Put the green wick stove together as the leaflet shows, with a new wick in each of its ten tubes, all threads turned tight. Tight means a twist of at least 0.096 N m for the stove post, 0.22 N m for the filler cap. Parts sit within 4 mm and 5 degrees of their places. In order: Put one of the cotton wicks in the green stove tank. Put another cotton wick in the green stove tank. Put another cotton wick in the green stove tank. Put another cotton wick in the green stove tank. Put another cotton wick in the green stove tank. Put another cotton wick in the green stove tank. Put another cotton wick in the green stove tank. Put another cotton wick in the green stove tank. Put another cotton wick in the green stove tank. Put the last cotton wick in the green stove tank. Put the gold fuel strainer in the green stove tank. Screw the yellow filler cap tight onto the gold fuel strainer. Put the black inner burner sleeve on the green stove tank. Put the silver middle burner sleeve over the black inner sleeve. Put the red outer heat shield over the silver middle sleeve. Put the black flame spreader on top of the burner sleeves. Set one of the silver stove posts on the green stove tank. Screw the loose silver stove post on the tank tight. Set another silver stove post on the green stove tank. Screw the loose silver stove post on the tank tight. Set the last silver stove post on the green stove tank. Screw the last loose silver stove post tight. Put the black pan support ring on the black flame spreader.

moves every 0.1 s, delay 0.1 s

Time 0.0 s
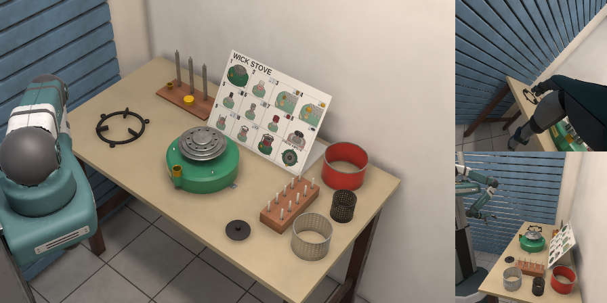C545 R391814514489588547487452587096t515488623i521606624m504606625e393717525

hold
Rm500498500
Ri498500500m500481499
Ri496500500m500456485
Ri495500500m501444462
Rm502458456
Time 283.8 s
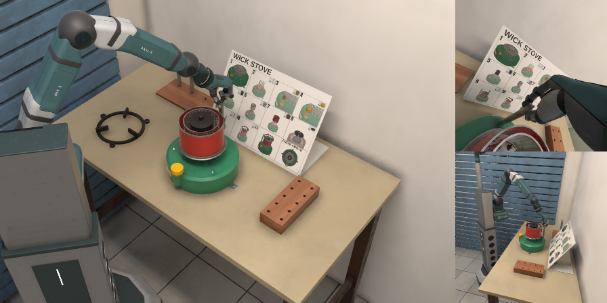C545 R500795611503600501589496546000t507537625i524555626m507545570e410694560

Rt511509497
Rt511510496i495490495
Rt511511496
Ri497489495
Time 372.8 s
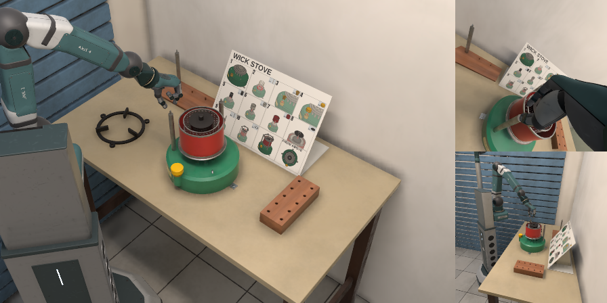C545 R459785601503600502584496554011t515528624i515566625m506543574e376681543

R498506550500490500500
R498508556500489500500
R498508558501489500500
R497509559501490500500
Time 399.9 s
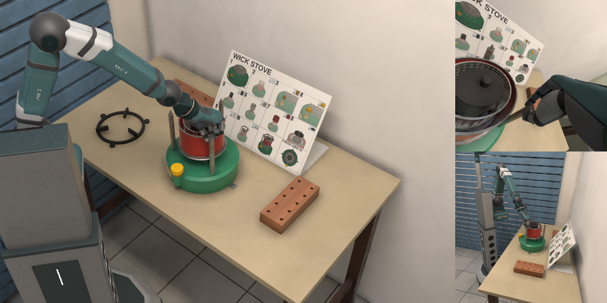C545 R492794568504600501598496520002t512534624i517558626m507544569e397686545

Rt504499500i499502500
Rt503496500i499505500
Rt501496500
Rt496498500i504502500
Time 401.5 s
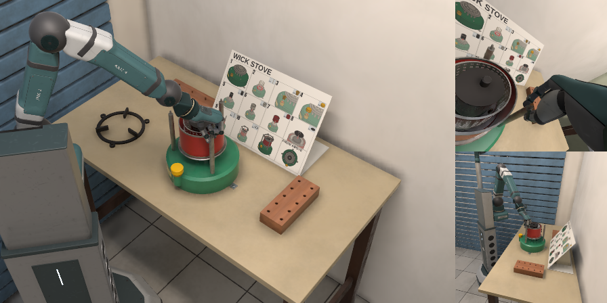C545 R492794568503600501598496520000t508536625i522557626m507544569e397686545

Rt510512496
Rt510513495i497488495
hold
Rt504500500i498501500
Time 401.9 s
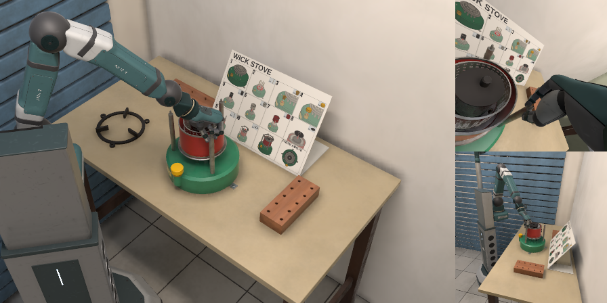C545 R492795568504600501598496520002t513534624i516559626m507544569e397686545

Rt503497500i500504500
Rt502496500i500505500
Rt498497500i502503500
Rt492500500i507500500
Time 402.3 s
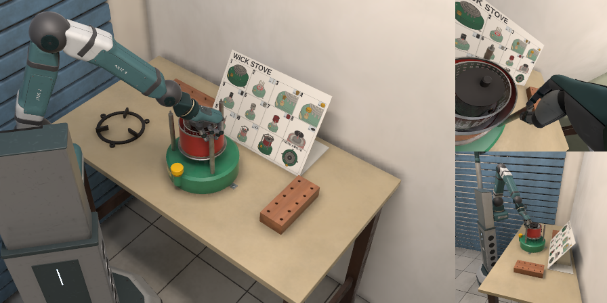C545 R492795568503600501598496520007t516531624i516563626m507544569e397686545

Rt488504500i511496500
Rt488506500i510494500
Rt495507499i505493499
Rt503510499i498491498
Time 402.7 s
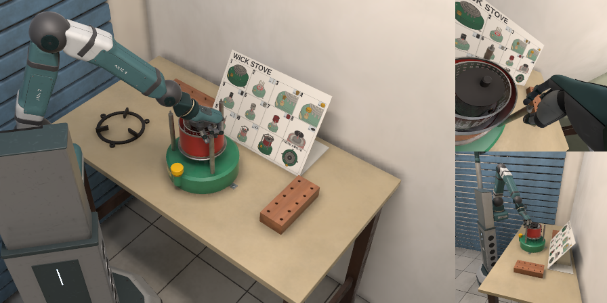C545 R492795568503600501598496520003t503534625i527559626m507544569e397686545

Rt509512498i494488496
Rt512508499i495491497
hold
Rt511508498i497492497
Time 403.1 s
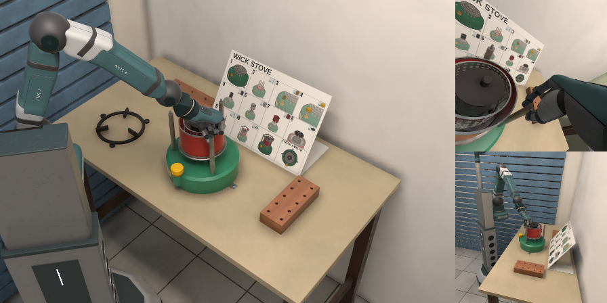C545 R492794568504600501598496520000t507537625i524555625m507544569e397686545

Ri496491496
Rt510510497
Rt511511496i496490496
Ri497489496
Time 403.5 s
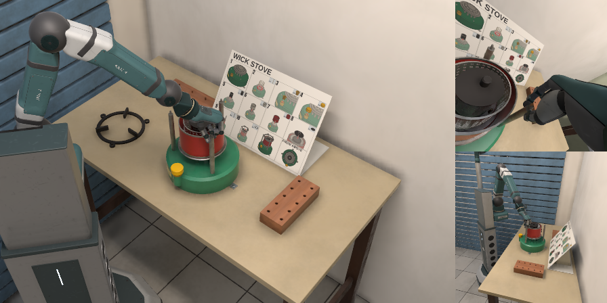C545 R492794568504600501598496520000t509535625i522557626m507544569e397686545

Rt510513495i497489495
hold
Rt505500500i498501500
Rt504498500i499503500
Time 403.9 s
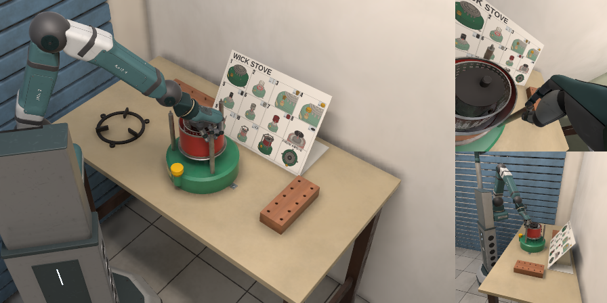C545 R492795568503600501598496520002t513534624i517559625m507544569e397686545

Rt503496500i499505500
Rt500497499
Rt494498500i504501500
Rt489502500i509498500
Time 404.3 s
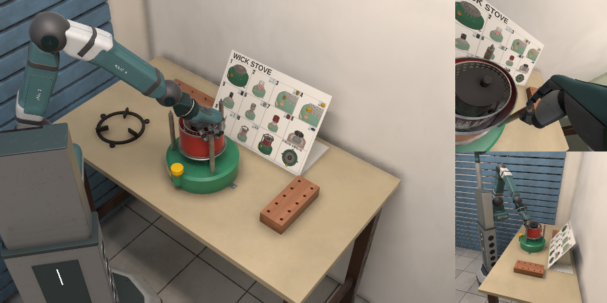C545 R492795568503600501598496520008t516530624i516563625m507544569e397686545

Rt487505500i511495500
Rt492507500i508494500
Rt500509500i501492499
Rt508512498i496488497
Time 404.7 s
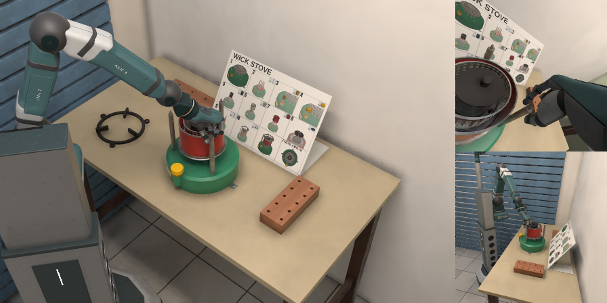C545 R492795568503600501598496520001t503535625i527558626m507544569e397686545

Rt510513498i494487496
Rt511508498i496492497
Ri496492497
Rt511508498
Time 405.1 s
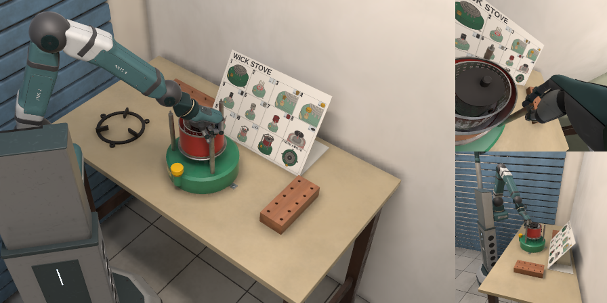C545 R492795568503600501598496520000t506537625i524555626m507544569e397686545

Rt511510497i496491496
Rt511511496
Ri496490495
Rt510513495
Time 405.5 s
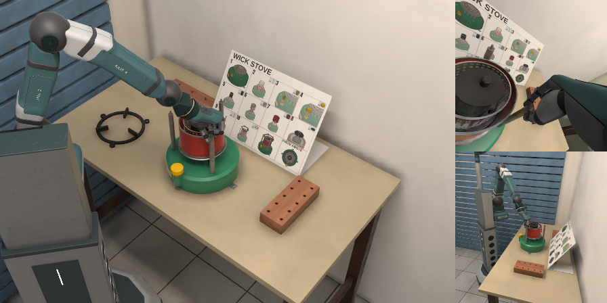C545 R492795568504600501598496520001t510535625i520558626m507544569e397686545

Ri498488495
Ri500487496
Rt504499500i499501500
Rt503496500i499504500
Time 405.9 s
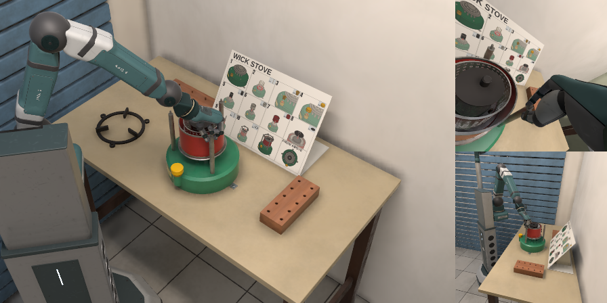C545 R492795568504600501598496520003t515533625i516559626m507544569e397686545

Rt501496500i499504500
Rt497497500i503503500
Rt491501500i508500500
Rt487504500i511496500
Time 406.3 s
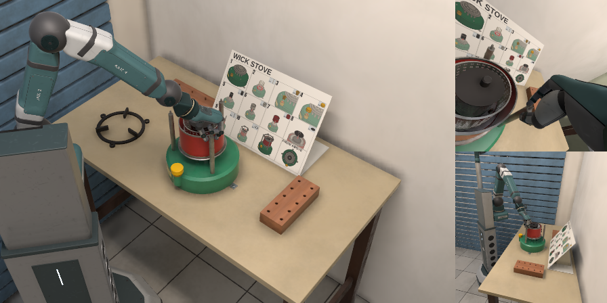C545 R492795568503600501598496520008t514530625i517563626m507544569e397686545

Rt489506500i510495500
Rt497508499i504493499
Rt505511499i497490498
Rt510513498i494487496
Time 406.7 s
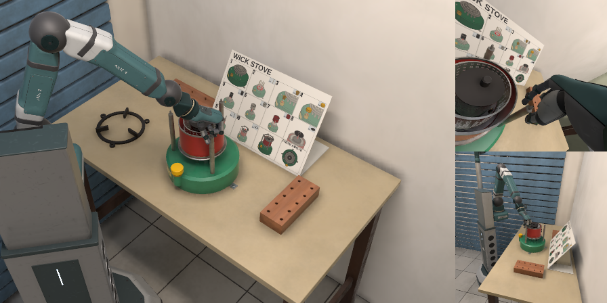C545 R492795568503600501598496520000t504536624i528557625m507544569e397686545

Rt511508499i495491497
hold
Rt511508498i496492497
Rt511509497
